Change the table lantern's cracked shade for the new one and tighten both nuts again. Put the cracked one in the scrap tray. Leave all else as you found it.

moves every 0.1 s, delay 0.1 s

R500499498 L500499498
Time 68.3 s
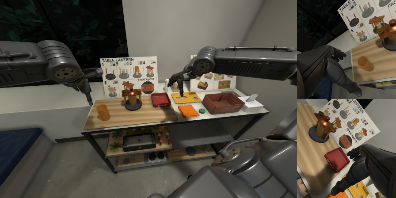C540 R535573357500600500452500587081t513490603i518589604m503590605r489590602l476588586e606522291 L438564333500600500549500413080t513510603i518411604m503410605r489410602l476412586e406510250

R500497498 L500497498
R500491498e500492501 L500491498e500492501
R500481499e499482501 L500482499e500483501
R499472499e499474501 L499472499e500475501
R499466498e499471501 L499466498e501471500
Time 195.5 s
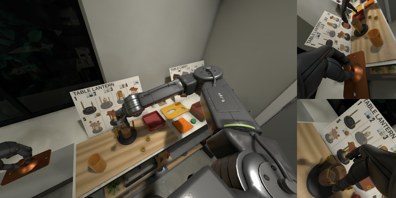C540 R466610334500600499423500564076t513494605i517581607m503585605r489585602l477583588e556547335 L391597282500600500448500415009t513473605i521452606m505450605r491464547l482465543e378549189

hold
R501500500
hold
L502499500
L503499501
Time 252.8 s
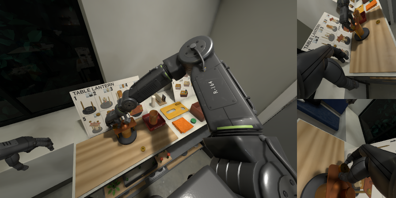C540 R455613328499600500400499497012t512522604i513555605m506537554r492533549l482534544e537523328 L402596286501600500451500413060t513497605i520424605m505424605r491466555l482467550e377546194

R502501497499524500500
R502500498500540501500e530551525
R502499501501556501500
R502498503501567501500t506512497r500501499
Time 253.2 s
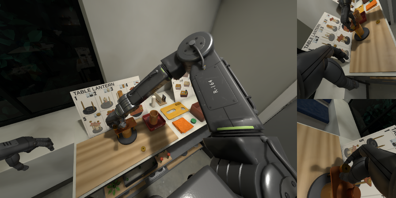C540 R456613328501600499403502523011t510523604i513556605m506538553r492534548l482535543e539524329 L402596286501600500451500413060t513497605i520424605m505424605r491466555l482467550e378546194

R502498503501571502500e471522504
R502498501501572501500t501511497e451506494
R502499500501571500500e437486482
R503499500501571500500e428471468
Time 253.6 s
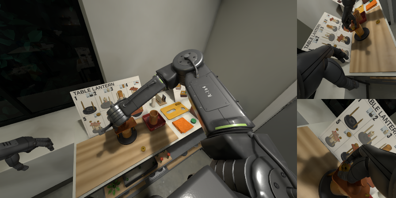C540 R456613328500600499445501583011t515524604i513556605m506538553r492535547l482535543e533534332 L402596286501600500451500413060t513497605i520424605m505424605r491466555l482467550e378546194

R503499499501571499500t498511497r499501500e428468460
R503498499502571499500e435477459
R503498499501567500500e448491466
R503498499501557500500e460497472
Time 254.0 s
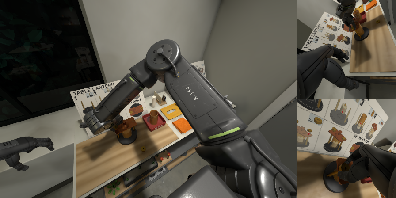C540 R456613329500600499521501598011t516523604i513556605m506538553r491536547l482535543e511525322 L402596286501600500451500413060t513497605i520424605m505424605r491466555l482467550e378546194

R503498498500543500500e471499478
R503498498500525500500
R502498497500512500500t497513496
hold
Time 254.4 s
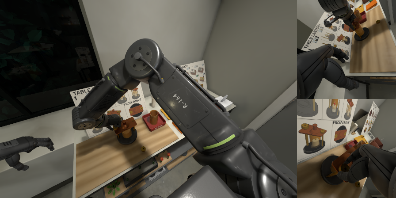C540 R456613329500600500569500573011t515523604i513555605m506538553r491536547l482535543e501524313 L403596286501600500451500413060t513497605i520424605m505424605r491466555l482467550e378545193

hold
hold
R503499499499493500500t499511497i501489497
R504499498499483500500t499505499i500495499e510502510
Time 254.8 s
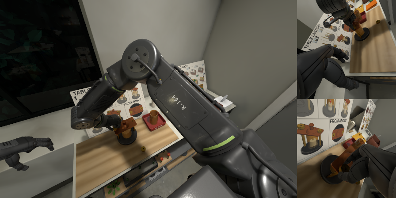C540 R456613328500600501572500570011t514522604i513555605m506538553r491536547l482535543e500524313 L402596286501600500451500413060t513497605i520424605m505424605r491466555l482467550e378546193

R503499498500466500500t500499500i500501500e519497513
R503499498500450500500i500501500
R502499499500439500500t498499500i500502500
R502499498499433500500t498499500i500502500e545498526
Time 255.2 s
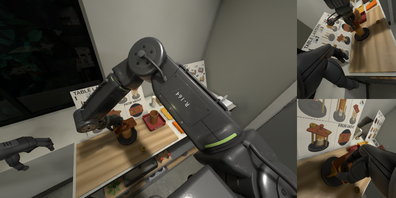C540 R457613328500600501548499587014t516520605i513556605m506538553r491536547l482535543e504523316 L403596286501600500451500413060t513497605i520424605m505424605r491466555l482467550e378546194

R501500498499432500500t499498500i500504500e556510534
R501500498499431501500e565522538
R501500499500431501500m500500501r500500501l500500501e569529535
R501498499500431501500t499500500i500501500m500499504l500500502e568527528
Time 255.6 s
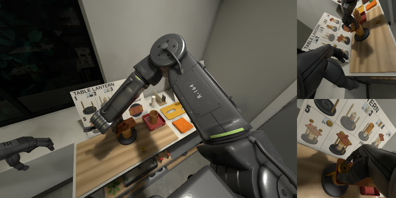C540 R456613328501600500477500597018t514518605i513559606m506538553r491536547l482535543e519524325 L402596286501600500451500413060t513497605i520424605m505424605r491466555l482467550e377546194

R502498499500431501500m500498506r500498505l500499502e562526520
R502498499500433501500m500499506r500499503l501498505e552521513
R502498499500439502500m500500505r501498504l500499503e539516508
R501498500500447503500r501499503l500500503
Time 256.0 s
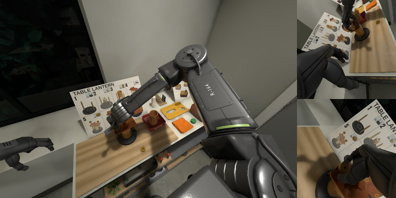C540 R456614328503600500417502555018t513518605i513560606m506536559r491534551l482534546e538531332 L402596286501600500451500413060t513497605i520424605m505424605r491466555l482467550e377546194

R500498501500453503500e511502501
R499497501500455503500r500500502l501500502e511520505
R499497501500455503500e516545510
R500498500499453502500
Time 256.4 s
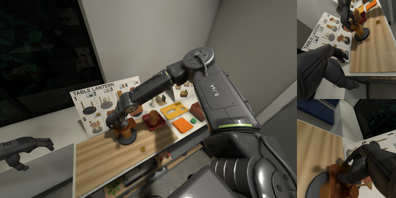C540 R456614328502600501400502502018t513518605i513561606m506537561r492533554l482533549e544533333 L402596286501600500451500413060t513497605i520424605m505424605r491466555l482467550e377546194

R502499500499447502500m499500501
R502499499499441501500
R501499498499436501500m500500501r500500501e467535502
R500499498499434501500e454521498
